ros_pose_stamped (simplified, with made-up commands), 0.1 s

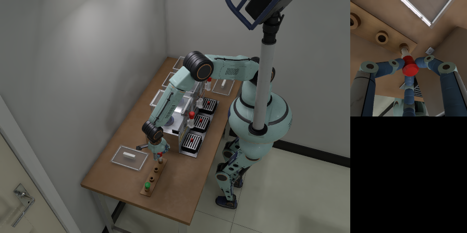R 365 387 815, 2 -22 -97, 10 -97 23, 22, tips 0 -16 143, 17 12 145, -17 11 144. Base. Camera -76 1237 2078, 26 -64 -72, -93 -36 -2
pose: {position: {x: 0.3649, y: 0.3869, z: 0.8152}, orientation: {x: 0.992, y: 0.052, z: 0.005, w: 0.113}}
gripper: {position: 0.0223}
thumb: {thumb_x: 0.0000, thumb_y: -0.0163, thumb_z: 0.1434}
index: {index_x: 0.0172, index_y: 0.0116, index_z: 0.1447}
middle: {middle_x: -0.0170, middle_y: 0.0114, middle_z: 0.1443}
base: {forward: 0.0000, left: 0.0000, turn_left: 0.000}

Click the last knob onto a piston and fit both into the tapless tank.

pose: {position: {x: 0.3653, y: 0.3866, z: 0.8047}, orientation: {x: 0.992, y: 0.052, z: 0.004, w: 0.114}}
gripper: {position: 0.0249}
thumb: {thumb_x: 0.0000, thumb_y: 0.0123, thumb_z: 0.1245}
index: {index_x: -0.0214, index_y: -0.0121, index_z: 0.1112}
middle: {middle_x: 0.0221, middle_y: -0.0116, middle_z: 0.1110}
base: {forward: -0.0002, left: 0.0002, turn_left: 0.000}
